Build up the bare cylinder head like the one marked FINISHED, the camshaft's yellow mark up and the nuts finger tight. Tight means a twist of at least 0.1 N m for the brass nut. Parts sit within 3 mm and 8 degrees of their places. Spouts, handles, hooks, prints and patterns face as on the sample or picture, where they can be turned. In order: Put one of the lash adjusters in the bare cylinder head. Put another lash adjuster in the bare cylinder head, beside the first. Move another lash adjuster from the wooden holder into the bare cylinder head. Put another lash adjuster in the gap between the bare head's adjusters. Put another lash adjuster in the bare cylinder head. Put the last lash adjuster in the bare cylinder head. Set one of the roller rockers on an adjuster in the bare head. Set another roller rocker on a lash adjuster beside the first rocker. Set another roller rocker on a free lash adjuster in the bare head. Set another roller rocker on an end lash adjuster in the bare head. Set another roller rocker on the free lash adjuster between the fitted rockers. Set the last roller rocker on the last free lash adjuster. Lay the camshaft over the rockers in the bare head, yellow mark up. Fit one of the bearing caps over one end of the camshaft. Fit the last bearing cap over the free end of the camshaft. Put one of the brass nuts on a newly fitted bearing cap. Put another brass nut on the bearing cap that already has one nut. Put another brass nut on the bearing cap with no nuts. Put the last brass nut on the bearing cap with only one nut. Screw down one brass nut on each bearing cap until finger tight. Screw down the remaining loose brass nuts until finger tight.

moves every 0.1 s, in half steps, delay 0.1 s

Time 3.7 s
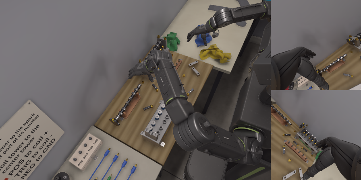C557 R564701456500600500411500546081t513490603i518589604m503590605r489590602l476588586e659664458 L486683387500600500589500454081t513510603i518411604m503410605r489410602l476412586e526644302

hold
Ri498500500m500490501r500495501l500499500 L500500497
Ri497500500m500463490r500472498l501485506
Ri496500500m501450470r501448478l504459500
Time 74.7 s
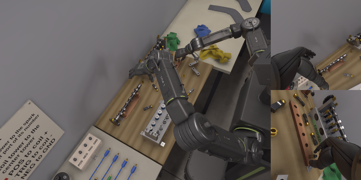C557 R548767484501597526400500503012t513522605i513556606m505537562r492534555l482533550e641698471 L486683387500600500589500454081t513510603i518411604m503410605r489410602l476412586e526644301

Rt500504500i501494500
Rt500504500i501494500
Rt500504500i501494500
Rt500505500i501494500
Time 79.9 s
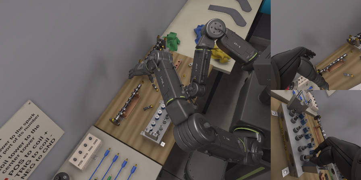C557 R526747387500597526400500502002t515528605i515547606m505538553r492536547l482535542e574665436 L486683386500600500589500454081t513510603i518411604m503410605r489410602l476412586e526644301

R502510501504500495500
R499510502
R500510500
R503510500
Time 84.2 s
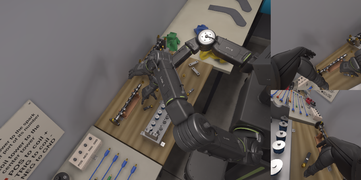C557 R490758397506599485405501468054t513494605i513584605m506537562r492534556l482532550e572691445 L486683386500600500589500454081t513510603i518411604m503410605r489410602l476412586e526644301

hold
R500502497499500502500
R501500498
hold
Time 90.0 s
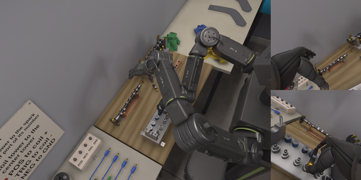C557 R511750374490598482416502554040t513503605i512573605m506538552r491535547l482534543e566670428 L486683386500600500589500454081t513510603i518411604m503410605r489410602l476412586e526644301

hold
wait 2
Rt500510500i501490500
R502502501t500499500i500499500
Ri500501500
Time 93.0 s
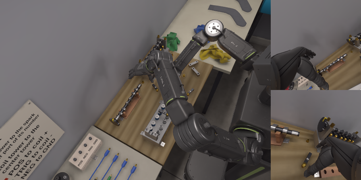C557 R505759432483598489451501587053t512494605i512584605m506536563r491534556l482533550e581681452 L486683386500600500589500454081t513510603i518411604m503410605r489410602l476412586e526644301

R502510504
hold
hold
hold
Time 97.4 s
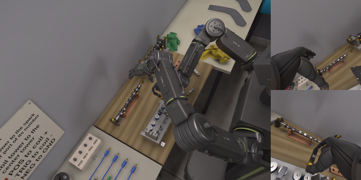C557 R505739393486598485425500566040t513503605i513573605m506538553r492535548l482535543e575669440 L486683386500600500589500454081t513510603i518411604m503410605r489410602l476412586e526644301

R510508377499476502500e455504432
R509516387499478502500e458512438
R508524404499480502500e463518444
R508532437
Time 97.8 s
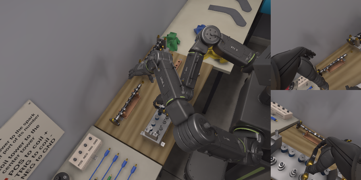C557 R506741373488598483417499556040t513503605i513573605m506538553r492535547l482535543e568669429 L486683386500600500589500454081t513510603i518411604m503410605r489410602l476412586e526644301

R505536468
R503526493
R503514500
hold
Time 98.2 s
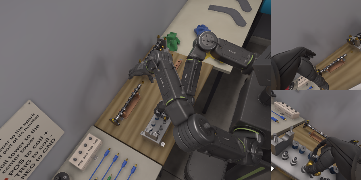C557 R507746367489598483415499552040t513503605i513573605m506538553r492535547l482535543e564672424 L486683386500600500589500454081t513510603i518411604m503410605r489410602l476412586e526644302

hold
hold
R502502501
R500506503500502500500
R502510504
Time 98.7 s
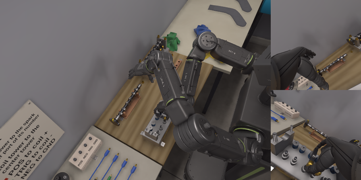C557 R507747367488598483415499552040t513503605i513573605m506538553r492535547l482535543e563673424 L486683386500600500589500454081t513510603i518411604m503410605r489410602l476412586e526644301

R503510503
R503510503
R503510500
R503512500
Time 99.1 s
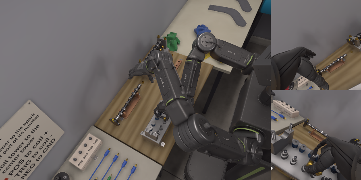C557 R507749367488598483415499553040t513503605i513573605m506538553r492535547l482535543e563674424 L486683386500600500589500454081t513510603i518411604m503410605r489410602l476412586e526644301

R503512500
hold
hold
hold
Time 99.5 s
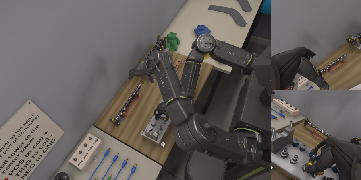C557 R507751367488598483415499553040t513503605i513573605m506538553r492535547l482535543e562676424 L486683386500600500589500454081t513510603i518411604m503410605r489410602l476412586e526644301

R503500500t500515499i501486499r500501500
R502502501t500505500i500495500
Rt500499500i500501500r500499500
R502500501t500499500i500501500r500499500
Rt500499500i500502500
R503494500t500498500i500502500
R503482500t500495500i500507500m500500501r500500501l500500501
R503468503500498500500t500493500i500508500m500499505r500498502
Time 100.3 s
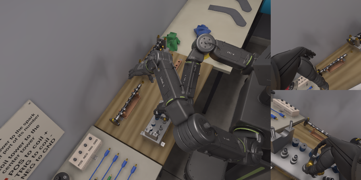C557 R507751367489598483415499553045t513500604i513576605m506538553r492535547l482535543e562676424 L486683386500600500589500454081t513510603i518411604m503410605r489410602l476412586e526644301

R504454514501488498500t500496500r500499505l501498504e520468519
R505446532504476498500m500500505l501497504
R507444565504464498500m500500505r500500503l501498505
R511448594505456497500r500500502
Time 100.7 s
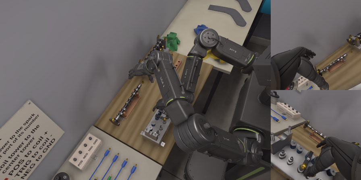C557 R507743370491598483411499545053t513495604i513584605m506537558r492534552l482533547e565671427 L486683386500600500589500454081t513510603i518411604m503410605r489410602l476412586e526644301

R512450615505450497500m500499503r500500502e588478605
R514454622507448498500l500500501e594484600
R513460624506448499500m500500501r500500502l500500501e596494591
R513466624507448501500
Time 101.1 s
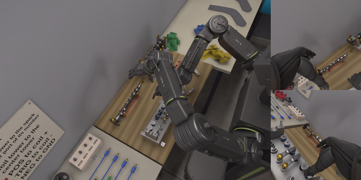C557 R509735390497599485402500518052t513495604i513584605m506537562r492534554l482532549e579667444 L486683386500600500589500454081t513510603i518411604m503410605r489410602l476412586e526644301

R513474627507446501500
R514482629507446501500
R514496629509446502500
R514510629509446502500
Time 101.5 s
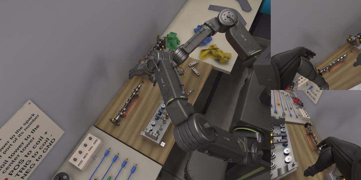C557 R511731412501599488401500487053t513495604i513584605m506537562r492534555l482532550e595670457 L486683386500600500589500454081t513510603i518411604m503410605r489410602l476412586e526644301

R513528624509444502500
R514546617507442503500e524578530
R514566607507442503500e511572519
R513580598509444505500
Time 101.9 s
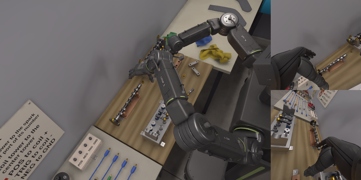C557 R513736433503600493411500455053t513495604i513584605m506537562r492534555l482532550e603682465 L486683386500600500589500454081t513510603i518411604m503410605r489410602l476412586e526644301

R511590591508446506500
R509592584508446506500
R509586574506452505500
R509574562505460504500
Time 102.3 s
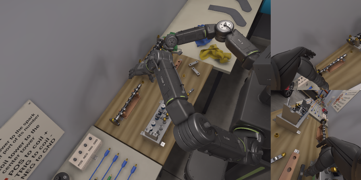C557 R515751450502600498429500429053t513495604i513584605m506537562r492534555l482532550e602695466 L486683387500600500589500454081t513510603i518411604m503410605r489410602l476412586e526644301

R509556546505470504500
R506536531503478503500
R503518515503488503500
hold
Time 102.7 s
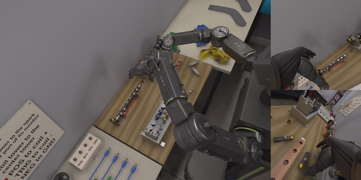C557 R516761458500600499443500418053t513495604i513584605m506537562r492534555l482532550e598703465 L486683387500600500589500454081t513510603i518411604m503410605r489410602l476412586e526644301

hold
hold
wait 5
R504510495
R506524492
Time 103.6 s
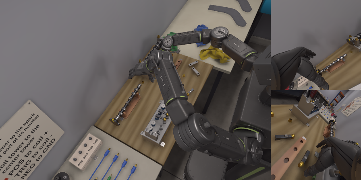C557 R515762458500600500444500417053t513495604i513584605m506537562r492534555l482532550e598704464 L486683386500600500589500454081t513510603i518411604m503410605r489410602l476412586e526644301

R509534492500498500500
R509536492e493512497
R508534493
R505530494
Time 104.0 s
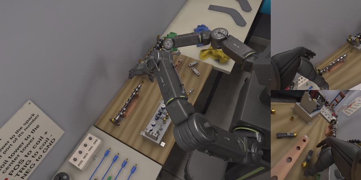C557 R516767457500600500444500417053t513495604i513584605m506537562r492534555l482532550e598706464 L486683386500600500589500454081t513510603i518411604m503410605r489410602l476412586e526644301

R504526495
R503522497
R503514497
hold
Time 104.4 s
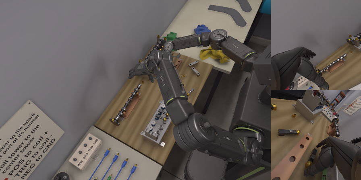C557 R517772457500600500444500417053t513495604i513584605m506537562r492534555l482532550e597708464 L486683386500600500589500454081t513510603i518411604m503410605r489410602l476412586e526644301

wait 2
Rt500503500i500497500
Rt500505500i500495500
Ri500495500
Rt500505500i500495500
Rt500505500i500495500
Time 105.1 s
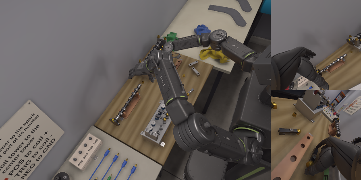C557 R517773457500600500444500417045t513500605i513579605m506537562r492534555l482532550e597708464 L486683386500600500589500454081t513510603i518411604m503410605r489410602l476412586e526644301

Rt500505500i500495500
Rt500504500i500495500
hold
Rt500511500i501489500m500500498r500500498l500501499
Rt500518499i501482499m500500497l501500498
R501496498t500519499i501482499r500500497
R501486498500502500500t501520499i501480499m500500497l501500498
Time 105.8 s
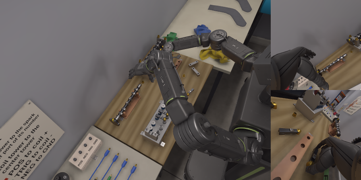C557 R517773457500600500444500417039t513504604i513574605m506537561r492534554l482533549e597708464 L486683386500600500589500454081t513510603i518411604m503410605r489410602l476412586e526644301

R501470496500506500500m500500497r500500498l500500498
R502448481500518500500r500500498l500500498
R502426466500530500500i501481498m500500497r500500498l500500498
R502406447500542500500e539434521
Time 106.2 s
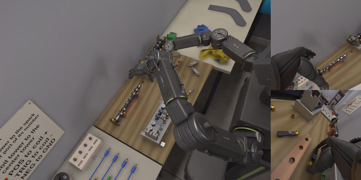C557 R517769456500600500441500419039t513504605i513573606m506537557r492533551l483533547e599706465 L486683387500600500589500454081t513510603i518411604m503410605r489410602l476412586e526644301

R500392436500550500500m500500498r500500498l500500498
R501384429500556500500t501521498m500500498l500501498
R501382426500558500500
R502382424499558502500m500501498r500501499
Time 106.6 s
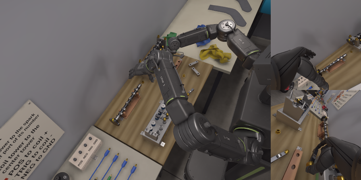C557 R517752447500600501421501438039t513503605i513573605m506537555r492533549l482533544e606694468 L486683386500600500589500454081t513510603i518411604m503410605r489410602l476412586e526644301

R501388419499560502500e505406484
R502402406497562500500
R502420393498564499500
R501448378498564499500t501520499r499501499l500501499
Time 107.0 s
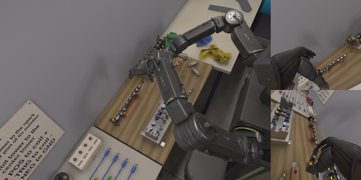C557 R517733433500600501405500469039t513504604i513574605m506538553r492534548l482534544e608678466 L486683387500600500589500454081t513510603i518411604m503410605r489410602l476412586e526644301

R501476369500562500500
R500504366499560502500
R500524366499560502500e397456414
R501544372499560502500
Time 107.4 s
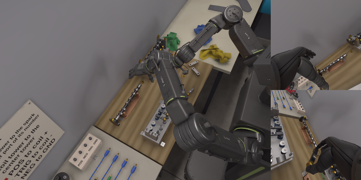C557 R517727412501600501400501506039t513504605i513574605m506538553r491535547l482535543e598665456 L486683386500600500589500454081t513510603i518411604m503410605r489410602l476412586e526644302

R501558378499560502500
R501566390499556502500
R502568406499548502500
R504564438499532502500e433528430
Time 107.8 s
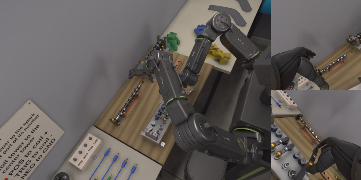C557 R517736391501600501408500540039t513504605i513574605m506538553r491535547l482535543e578662439 L486683386500600500589500454081t513510603i518411604m503410605r489410602l476412586e526644302

R504554467
R503534490
R503516500
hold
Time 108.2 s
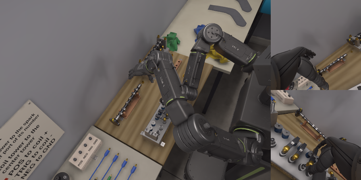C557 R517746383500600500415500552039t513504605i513574605m506538553r491535547l482535543e569667430 L486683386500600500589500454081t513510603i518411604m503410605r489410602l476412586e526644301

hold
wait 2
R503498500
R504498501
hold
